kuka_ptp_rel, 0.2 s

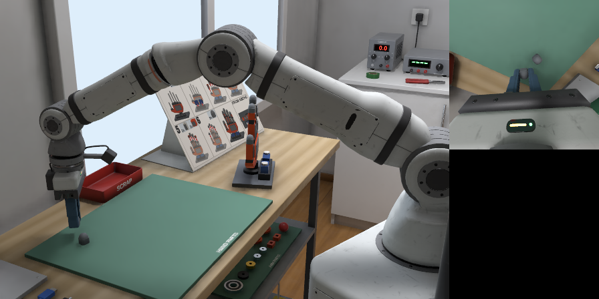R joints -36 59 60 0 61 -21, 627 417 50, -1 0 -100, -84 54 1, 18. Torso joints 475. Base. Camera -359 812 600, 72 -59 -36, -64 -77 0

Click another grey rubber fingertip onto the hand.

PTP_REL {A1 1.77, A2 -4.01, A3 2.49, A4 -0.10, A5 1.41, A6 -7.21}
GRIP(0.0)
